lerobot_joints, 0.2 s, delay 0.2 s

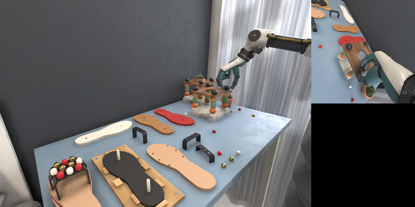R joints 9 43 96 59 -70 -27, 466 -410 148, -1 -1 -100, 87 49 -1, 27, tips 15 26 124, 24 68 125, 6 68 125, -10 41 61, -22 39 55. Torso joints 439. Base. Camera 141 373 346, 69 -64 -33, -69 -72 -4
{"j1.pos": 8.5, "j2.pos": 43.4, "j3.pos": 95.6, "j4.pos": 59.5, "j5.pos": -69.6, "j6.pos": -26.9, "grip.pos": 28, "thumb_x.pos": 15.3, "thumb_y.pos": 25.8, "thumb_z.pos": 124.3, "index_x.pos": 24.1, "index_y.pos": 68.1, "index_z.pos": 125.2, "middle_x.pos": 6.3, "middle_y.pos": 67.9, "middle_z.pos": 125.2, "ring_x.pos": -9.7, "ring_y.pos": 41.4, "ring_z.pos": 61.1, "little_x.pos": -21.6, "little_y.pos": 38.9, "little_z.pos": 54.9, "t1.pos": 438.6, "forward.pos": 0.0, "left.pos": 0.0, "turn_left.pos": 0.0}

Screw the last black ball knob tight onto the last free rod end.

{"j1.pos": 29.3, "j2.pos": 37.4, "j3.pos": 71.1, "j4.pos": 70.2, "j5.pos": -98.8, "j6.pos": -78.8, "grip.pos": 28, "thumb_x.pos": 15.2, "thumb_y.pos": 25.9, "thumb_z.pos": 124.3, "index_x.pos": 23.9, "index_y.pos": 67.1, "index_z.pos": 125.0, "middle_x.pos": 6.3, "middle_y.pos": 67.7, "middle_z.pos": 125.1, "ring_x.pos": -9.8, "ring_y.pos": 41.3, "ring_z.pos": 61.2, "little_x.pos": -21.6, "little_y.pos": 39.9, "little_z.pos": 55.7, "t1.pos": 438.6, "forward.pos": -0.1, "left.pos": -0.2, "turn_left.pos": 0.0}
